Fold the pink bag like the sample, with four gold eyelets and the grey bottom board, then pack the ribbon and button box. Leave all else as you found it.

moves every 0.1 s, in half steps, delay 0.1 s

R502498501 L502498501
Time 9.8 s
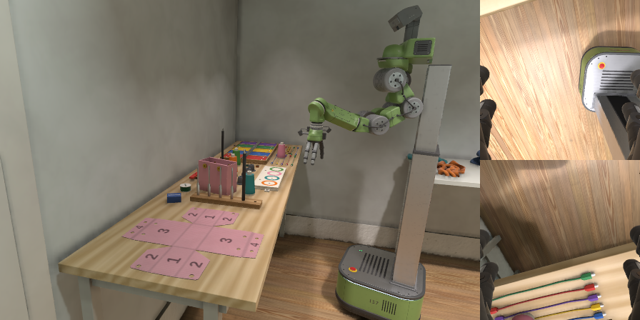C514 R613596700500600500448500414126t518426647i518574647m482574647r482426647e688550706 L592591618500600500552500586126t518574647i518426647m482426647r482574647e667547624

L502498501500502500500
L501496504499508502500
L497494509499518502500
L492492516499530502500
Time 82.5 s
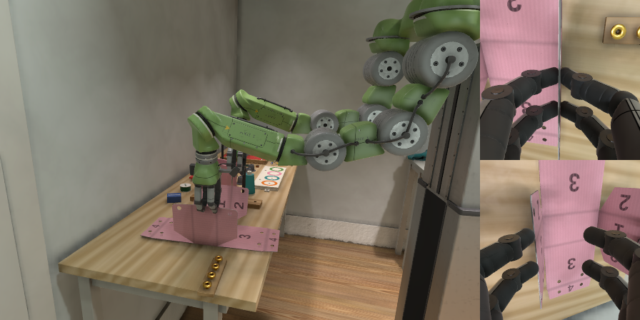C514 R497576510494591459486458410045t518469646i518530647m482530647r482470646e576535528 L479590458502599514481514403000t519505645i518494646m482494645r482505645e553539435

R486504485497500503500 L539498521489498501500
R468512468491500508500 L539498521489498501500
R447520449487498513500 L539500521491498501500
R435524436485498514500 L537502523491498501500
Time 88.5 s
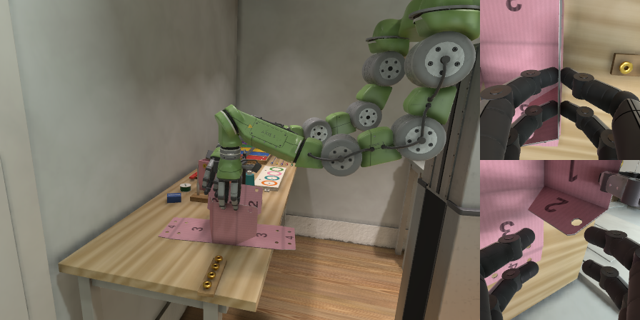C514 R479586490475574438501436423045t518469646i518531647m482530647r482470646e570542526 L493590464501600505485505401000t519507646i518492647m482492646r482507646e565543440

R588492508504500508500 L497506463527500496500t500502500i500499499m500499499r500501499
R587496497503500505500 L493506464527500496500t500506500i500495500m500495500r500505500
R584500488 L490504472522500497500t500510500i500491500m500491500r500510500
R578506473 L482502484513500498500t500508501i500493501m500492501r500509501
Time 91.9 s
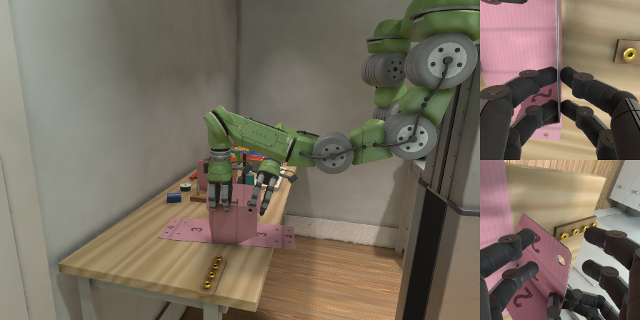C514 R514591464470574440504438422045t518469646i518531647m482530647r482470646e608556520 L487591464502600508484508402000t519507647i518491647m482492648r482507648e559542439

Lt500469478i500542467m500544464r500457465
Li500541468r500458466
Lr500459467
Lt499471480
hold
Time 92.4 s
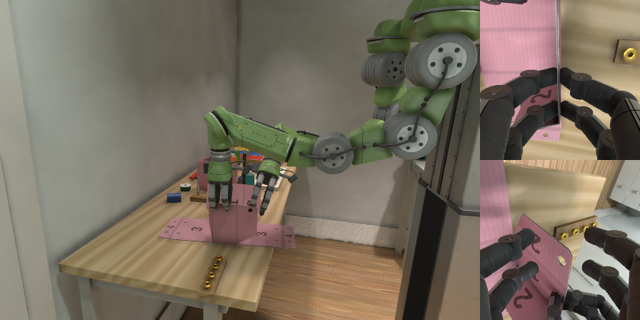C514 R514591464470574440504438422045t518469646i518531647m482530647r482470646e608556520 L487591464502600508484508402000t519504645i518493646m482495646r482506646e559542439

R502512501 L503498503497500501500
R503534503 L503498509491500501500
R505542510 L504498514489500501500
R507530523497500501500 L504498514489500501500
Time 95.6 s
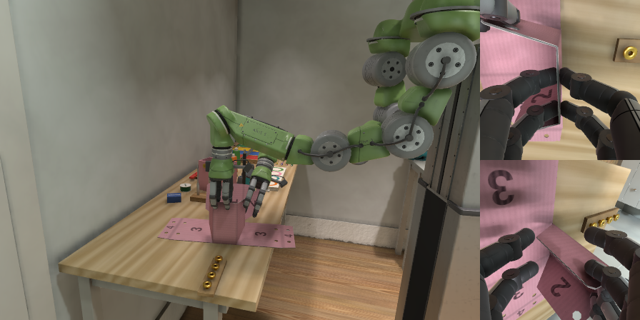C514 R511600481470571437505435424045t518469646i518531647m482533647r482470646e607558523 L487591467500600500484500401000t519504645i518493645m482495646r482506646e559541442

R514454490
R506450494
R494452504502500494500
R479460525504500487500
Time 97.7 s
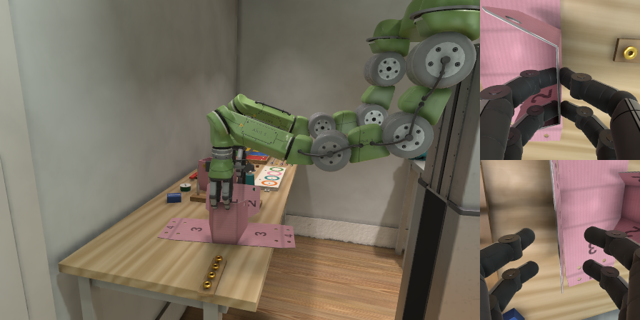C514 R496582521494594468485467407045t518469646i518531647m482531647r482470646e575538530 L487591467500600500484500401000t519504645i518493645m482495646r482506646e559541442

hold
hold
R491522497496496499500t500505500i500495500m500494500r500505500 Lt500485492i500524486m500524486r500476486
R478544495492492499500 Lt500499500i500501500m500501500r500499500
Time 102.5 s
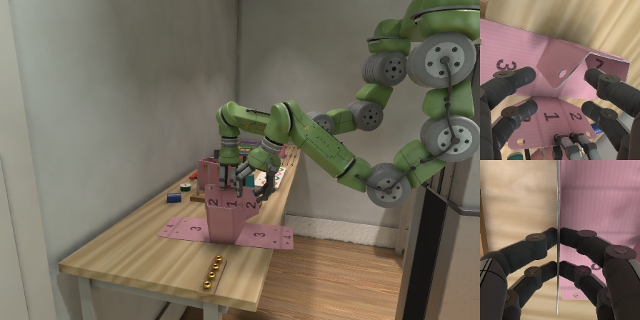C514 R491591506500600500489500401000t519494646i518505646m482503645r482492645e567536516 L508580465463592515407465484045t519530647i518470647m482469647r482531647e593560432

L517500506494526511500
L517500506494528511500
L520500504494530513500
L521500507493534515500
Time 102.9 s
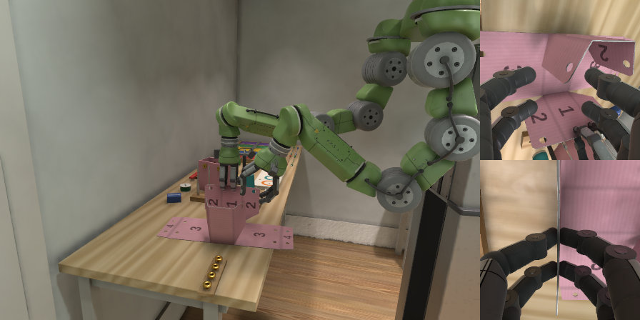C514 R491591506500600500489500401000t519494646i518505646m482503645r482492645e567536516 L511580466459589519410457505045t519530647i518470647m482469647r482531647e598563430

Rm500460468r500540469 L522502509493534515500
L522500509495532515500
L515500507497520509500
L506500502499508504500
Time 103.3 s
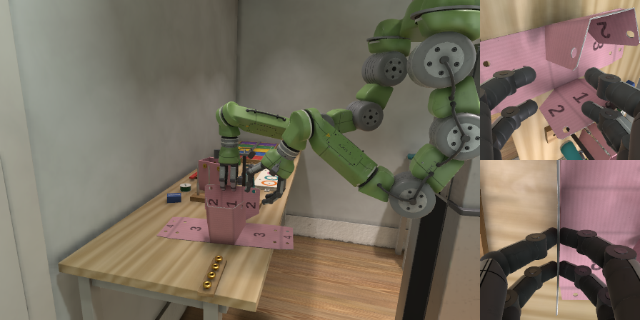C514 R491591506500600500489500401000t519494646i518505646m482503645r482492645e567536516 L515580468455585525419449527045t519530647i518470647m482469647r482531647e605565427

R504506501
hold
L504500501500502500500
L508500507499510504500
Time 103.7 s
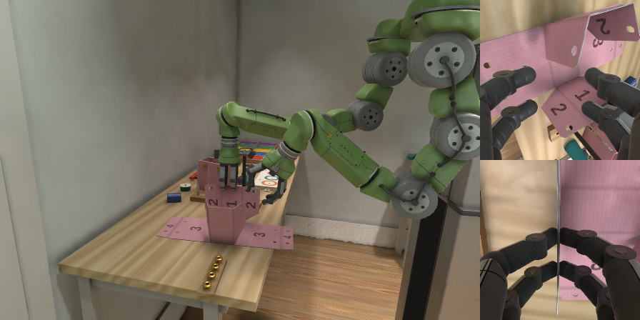C514 R491591506500600500489500401000t519494646i518505646m482503645r482492645e567536516 L515580468454585526419448528045t519530647i518470647m482469647r482531647e606565427

L515502513495520509500
L518502516494522511500
L515504518497520509500
L513504519498516506500
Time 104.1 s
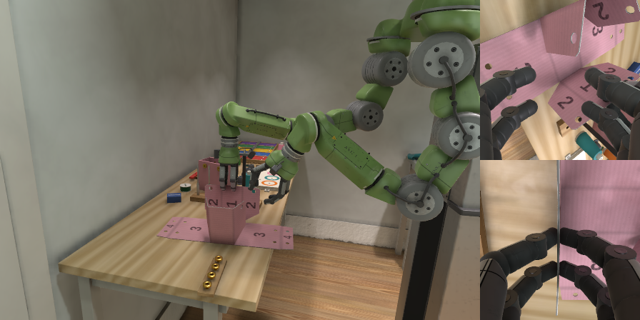C514 R491591506500600500489500401000t519494646i518505646m482503645r482492645e567536516 L518581470453583530427445540045t519530647i518470647m482469647r482531647e609566426

L512504521499512504500
L510506528499508504500
L509508537
L510512552
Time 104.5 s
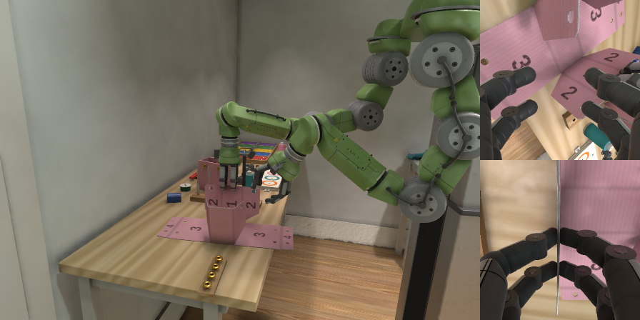C514 R491591506500600500489500401000t519494646i518505646m482503645r482492645e567536516 L520582476453582532432443546045t519530647i518470647m482469647r482531647e611566425

L512516567
L513518574
L513516576
L514518578
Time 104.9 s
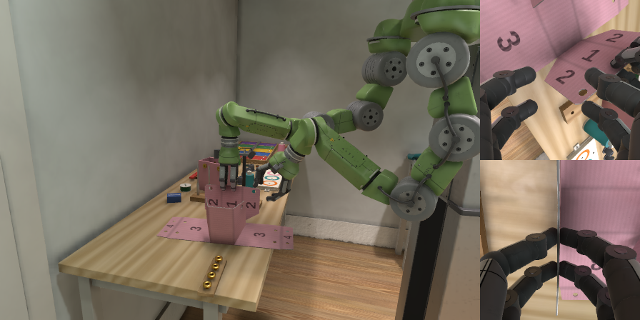C514 R491591506500600500489500401000t519494646i518505646m482503645r482492645e567536516 L522586489453582532432443546045t519530647i518470647m482469647r482531647e608567426

L512518578
L509516568
L505516554
L504526533
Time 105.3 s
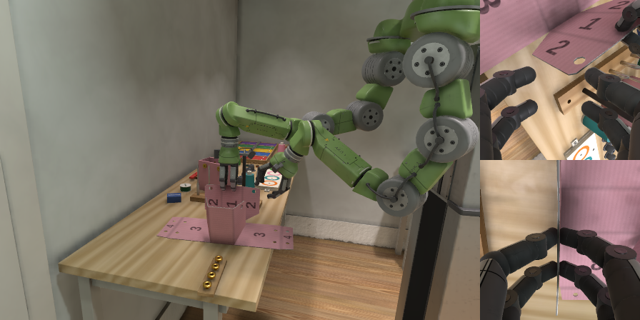C514 R491591506500600500489500401000t519494646i518505646m482503645r482492645e567536516 L524590505453582532432443546045t519530647i518470647m482469647r482531647e603567431

L503536511
Rt499530479i500460469m500461469 L503540499
L502536494
L502524482
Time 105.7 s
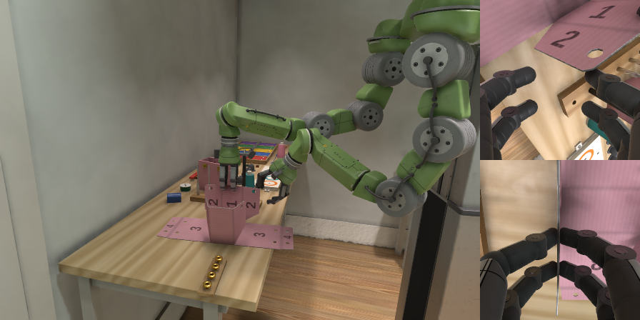C514 R491591506500600500489500401000t518494645i518505646m482503645r482492645e567536516 L525597508453582532432443546045t519530647i518470647m482469647r482531647e603567432

L501512471
L499502464
L495500463
L491500463
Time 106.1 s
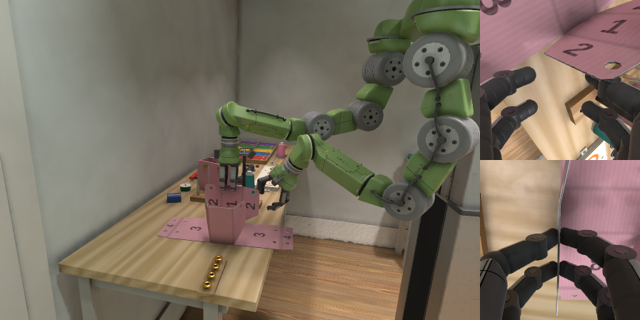C514 R491591506500600500489500401000t518494645i518505646m482503645r482492645e567536516 L524600502453582533432443546045t519531647i518470647m482469647r482531647e606568428

L486500466t499499499
L478500470
L473500474
L471500480
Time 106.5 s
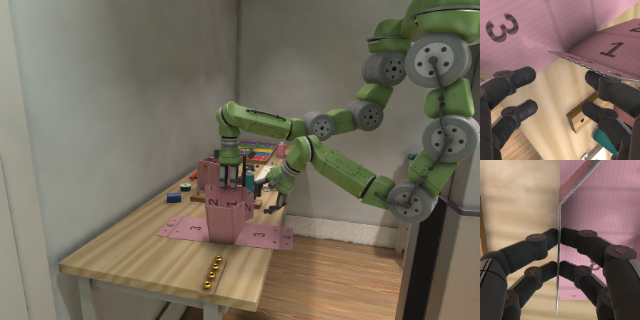C514 R491591506500600500488500401000t518494645i518505646m482503645r482492645e567536516 L520600495453582533432443546045t518530646i518470647m482469647r482531647e607568427

L468498483t501500500
L463498490
L463500496
L464500501
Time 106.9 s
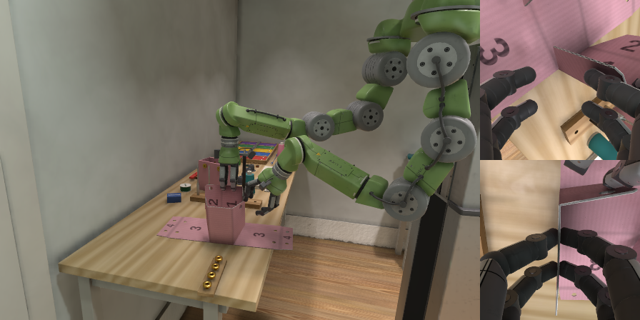C514 R491591506500600500488500401000t518494645i518505646m482503645r482492645e567536516 L513600492453582533432443546044t518529646i518470647m482469647r482531647e604568429

L467500504
L477498505t501502501
hold
hold
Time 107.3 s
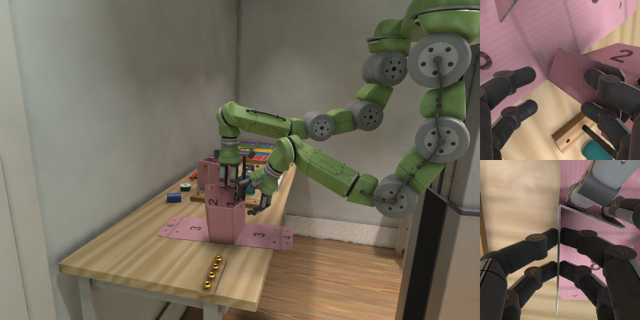C514 R491591506500600500488500401000t518494645i518505646m482503645r482492645e567536516 L507600493453582533432443546044t519530646i518470647m482469647r482530647e599567432

Lt500502500
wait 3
L506500500r500502500
L526498498t499502500
L546498496r500501500
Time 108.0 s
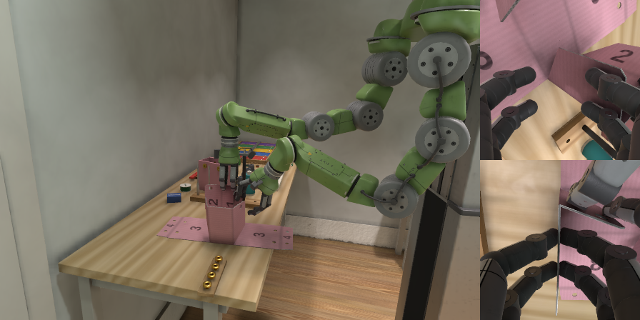C514 R491591506500600500489500401000t518494645i518505646m482503645r482492645e567536516 L508600492453582532432443546045t519531646i518470647m482469647r482531647e600567431

L552498502
Rt500529480r500541468 L547496509t500500501r500499500
L537482514
L529464514t500499500
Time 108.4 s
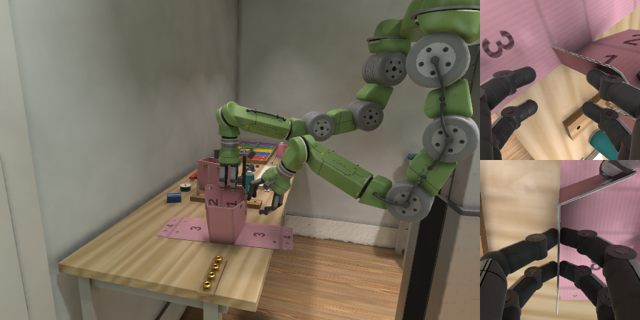C514 R491591506500600500489500401000t518494645i518505646m482503645r482492645e567536516 L518599493453582532432443546046t518532647i518470647m482469647r482531647e606568427

L516450509
L507444504
L501460503
hold
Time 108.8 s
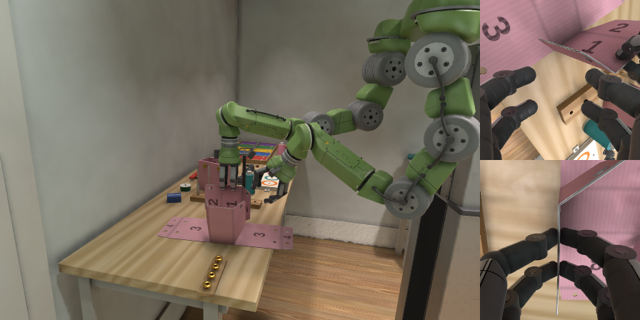C514 R491591506500600500489500401000t518494645i518505646m482503645r482492645e567536516 L521589495453582532432443546046t518531647i518470647m482469647r482530647e605567428

hold
hold
hold
R505506504498500499500 L516504484504492501500t500503500i500497500m500497500r500503500
R504506506496500501500 L532510468509484505500t500508500i500491500m500492500r500509500
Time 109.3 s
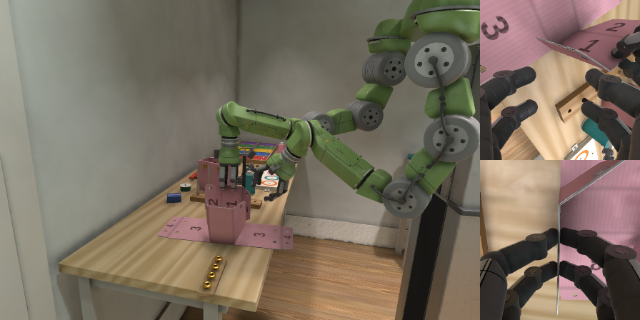C514 R491591506500600500489500401000t518494645i518505646m482503645r482492645e567536516 L521588495453582532432443546046t518531647i518470647m482469647r482530647e605566429

R504506506 L550516451514476509500t500513500i500486500m500486500r500514500
L559520442518472510500t500516500i500483500m500483500r500517500
L562528445518472510500
L562534459518476510500
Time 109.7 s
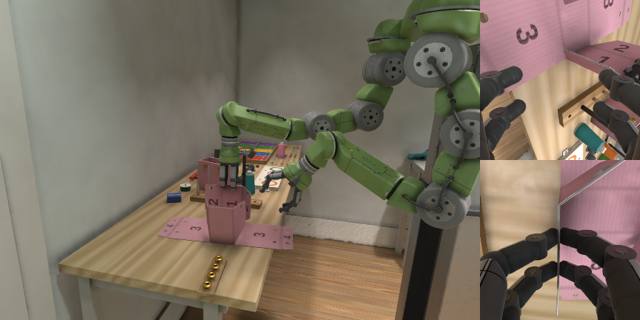C514 R491591507500600498489498401000t518494645i518505646m482503646r482492645e568536517 L531592484443576531429435526076t518546647i518454647m482454647r482546647e619566416

L556544483516484509500
L549552504516492508500
L541560522515498507500
L534564532511504504500
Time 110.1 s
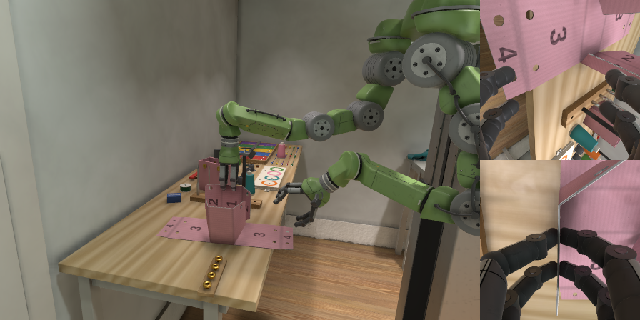C514 R491591507500600498489498401000t518494645i518505646m482503646r482492645e567536517 L542601481435568534431429511084t518550647i518450647m482450647r482550647e628562400

L517562531508504503500
L501558523506502502500
L487552515504502501500
L477544507
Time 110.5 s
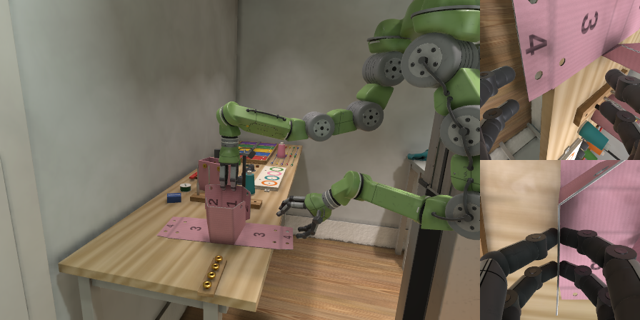C514 R491591507500600498489498401000t518494645i518505646m482503645r482492645e567536517 L544614487434565539433427508084t518550647i518450647m482450647r482550647e625563397

L471526505
L469504504
L478476503
L491456501
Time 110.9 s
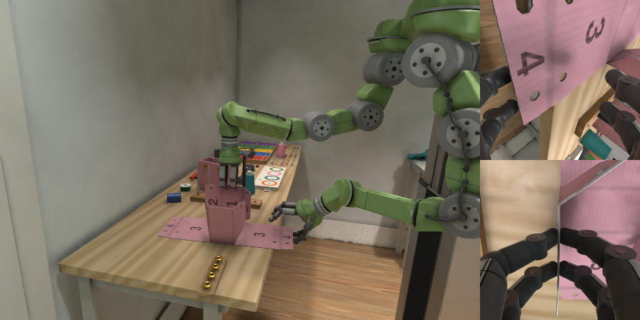C514 R491591507500600498489498401000t518494645i518505646m482503645r482492645e567536517 L538618488434564539433426508084t518550647i518450647m482450647r482550647e625565403

L494444500
L491440501
L486436504499498502500
L484436503497494501500m500501500
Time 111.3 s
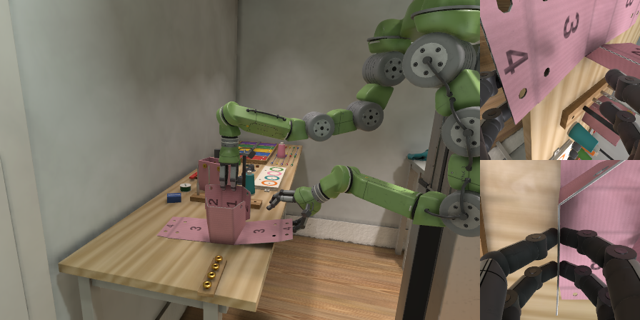C514 R491591507500600498489498401000t518494645i518505646m482503645r482492645e567536517 L536607488434565539433427508084t518550647i518450647m482449647r482550647e626565404

L478436503493488502500
L473434504491484503500
L471442505488480504500m500502500
L466452506486478504500
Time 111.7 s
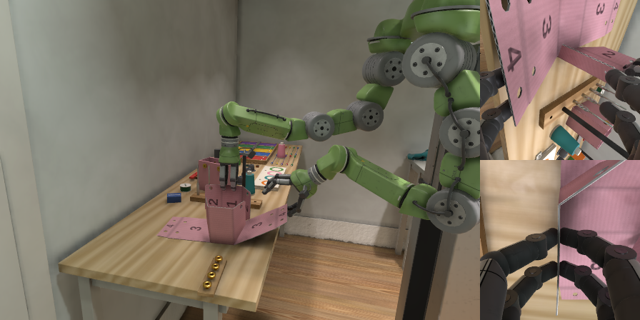C514 R491591507500600498489498401000t518494645i518505646m482503645r482492645e567536517 L531593488430565530433426506084t518550647i518450647m482449647r482550647e621565408

L461470504485474501500
L457484496484470499500m500502500
L461492477487468496500m500503500
L471492455492468491500
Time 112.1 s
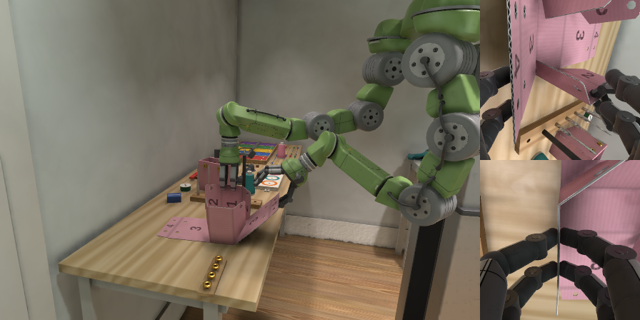C514 R491591507500600498489498401000t518494645i518505646m482503645r482492645e567536517 L522588488426567509433426501084t518550647i518450647m482449647r482550647e612567420

L475492441496468488500
L476490439496468488500
L476494439498468487500
L476496444501468485500
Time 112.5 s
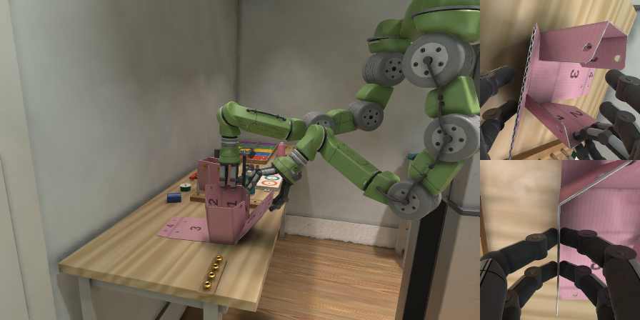C514 R491591507500600498488498401000t518494645i518505646m482503645r482492645e568536517 L517586475432573490428432487084t518550647i518450647m482450647r482550647e608566426

L474500451503468484500
L475502456505468485500
L474504458505468485500
L476506458508468484500e457494522
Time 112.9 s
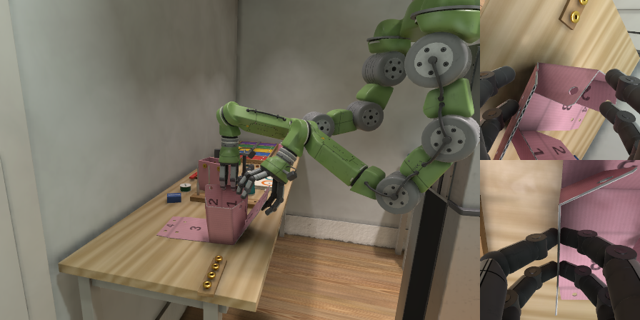C514 R491591507500600498488498401000t518494645i518505646m482503645r482492645e568536517 L511587464445581478426441468084t518550647i518450647m482450647r482550647e602565432

L474506458508468484500e454492518
L476506458507470485500e457490515
Rt500529480m500461470r500541466 L485502474503480491500e472492510
hold
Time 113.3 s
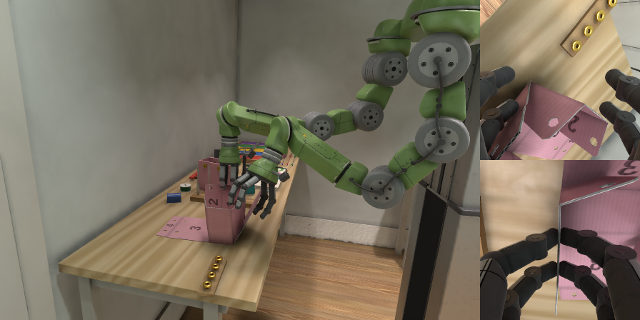C514 R491591507500600498488498401000t518494645i518505646m482503645r482492645e568536517 L506589456460587472429451449084t518550647i518450647m482450647r482550647e593563436

hold
hold
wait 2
L499500502
Lm500501500
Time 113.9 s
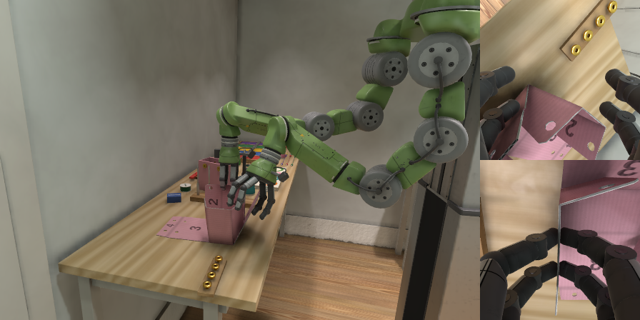C514 R491591507500600498488498401000t519494645i518505646m482503645r482492645e568536517 L506589455461587471429452449084t518550647i518450647m482451647r482550647e592563436

hold
hold
R505506497503498499500 L496498499503502499500
R504506495504498499500 L491500497505502497500
L482504496513500487500m500500499
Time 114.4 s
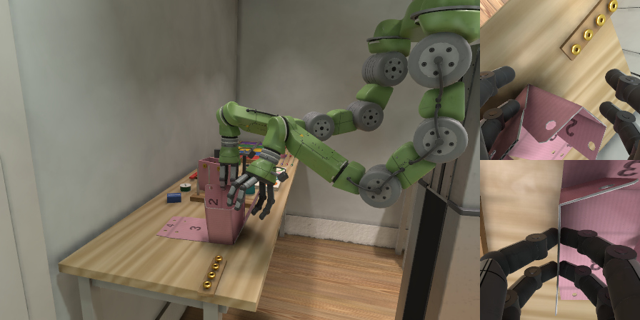C514 R491591507500600499488499401000t518494645i518505646m482503645r482492645e567536517 L506589455461588472429452449084t518550647i518450647m482451647r482550647e591563436

L476506496518498477500m500501500
L472506497520498473500m500500501
L473506498520500473500m500500501
L477506499516506476500
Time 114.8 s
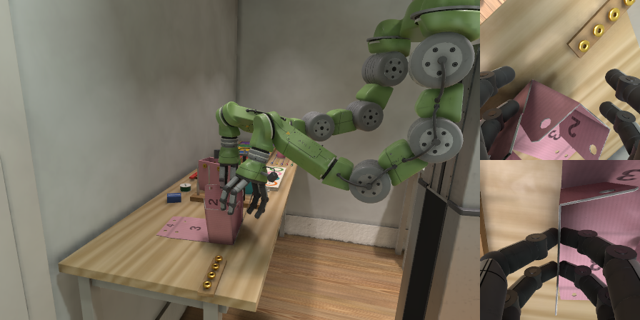C514 R491591506500600500488500401000t519494645i518505646m482503645r482492645e567536516 L501590455474595482423469444084t518550647i518450647m482450646r482550647e583559437

L478504501515510480500
L478504503513516481500
L477504505510520482500
L479504506509522486500
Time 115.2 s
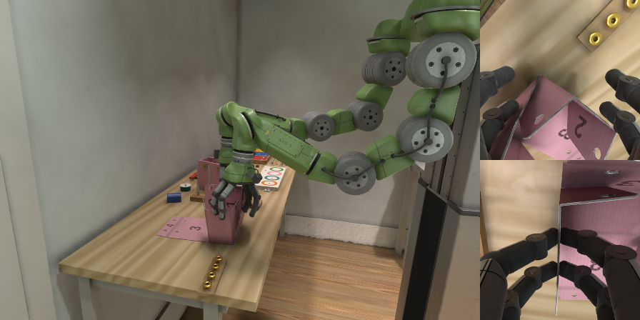C514 R491591506500600500488500401000t519494645i518505646m482503645r482492645e567536516 L496592456490599494416488448084t518550647i518450647m482450647r482550647e573554437

L483502507506526489500
L484502510504528493500
L487500513504530495500m500501500
L489500513501530496500
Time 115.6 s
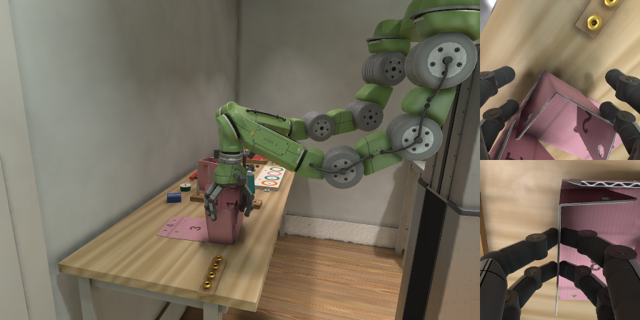C514 R491591506500600500488500401000t519494645i518505646m482503645r482492645e567536516 L492593457498600499407498464084t518550647i518450647m482450647r482550647e565550438

L492500512501532498500
L494498513500532500500
L493498515500530500500
L489498513500528500500
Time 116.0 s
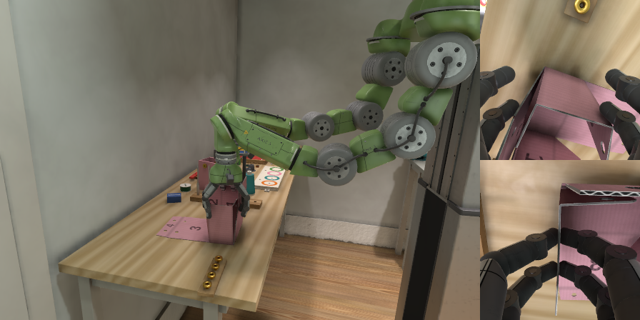C514 R491591506500600500488500401000t519494645i518505646m482503645r482492645e567536516 L490593460500600500401500487084t518550647i518450647m482450647r482550647e562549439

R504506501 L487498513499526502500
L489498513499526502500
L490496511500522500500
L496498507500514500500
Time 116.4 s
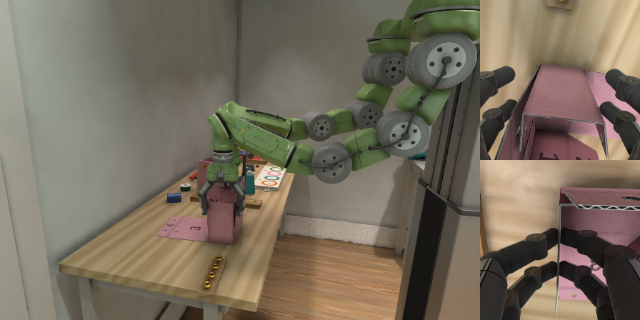C514 R491591506500600500488500401000t519494645i518505646m482503645r482492645e567536516 L488593462500600500400500504084t518550647i518450647m482450647r482550647e559548441

hold
Lm500501499
hold
hold
